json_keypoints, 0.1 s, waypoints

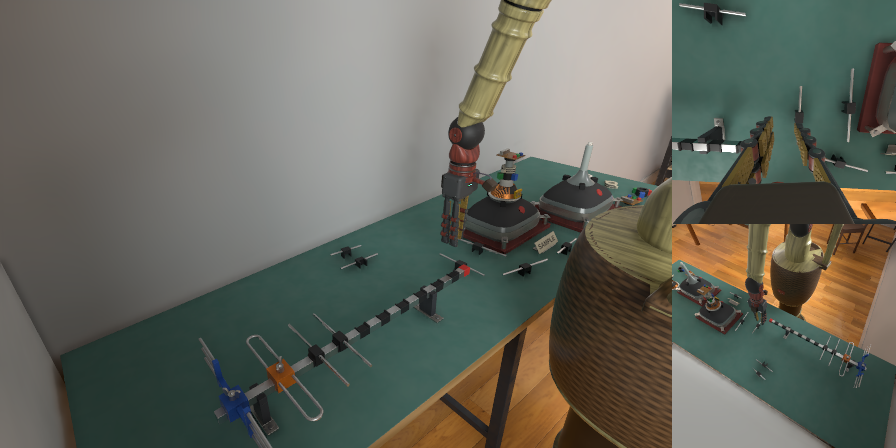R 495 35 892, 0 1 -100, 16 -99 -1, 34. Base. Camera -126 794 1432, 75 -47 -47, -55 -83 -5
{"arm": {"points": [494.0, 34.0, 1012.0, 490.4, 61.9, 892.3, 498.7, 8.6, 891.8]}, "base": [0.0, 0.0, 0.000]}

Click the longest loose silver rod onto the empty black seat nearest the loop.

{"arm": {"points": [500.8, 6.7, 1006.7, 497.2, 32.9, 886.6, 506.3, -20.3, 886.9]}, "base": [0.0, 0.0, 0.001]}
